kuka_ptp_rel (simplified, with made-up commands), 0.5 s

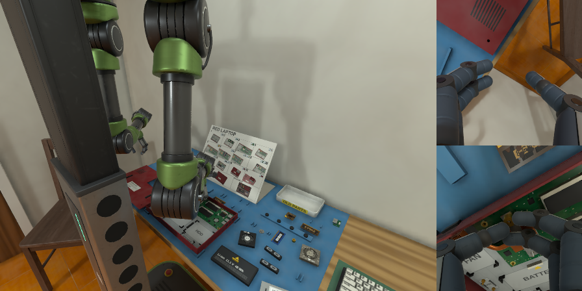R joints -35 -24 105 25 -48 139, 281 -35 25, -1 -1 -100, -42 -91 1, 0, tips 0 -8 128, 12 12 131, -12 -1 126. L joints 43 -12 110 -39 -87 -105, 265 489 108, 0 0 -100, -50 87 0, 42, tips 0 30 146, 12 -29 146, -12 -29 147. Torso joints 759. Base. Camera -245 -623 652, 68 61 -41, 67 -75 0

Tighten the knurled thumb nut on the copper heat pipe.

R: PTP_REL {A1 -3.12, A2 -0.28, A3 0.11, A4 -10.20, A5 3.46, A6 16.22}
R: GRIP(0.3)
R: SET_index({index_x 0.0, index_y -1.0, index_z -0.5})
L: PTP_REL {A1 0.03, A2 0.03, A3 -0.05, A4 0.01, A5 0.02, A6 -0.01}
L: GRIP(42.1)
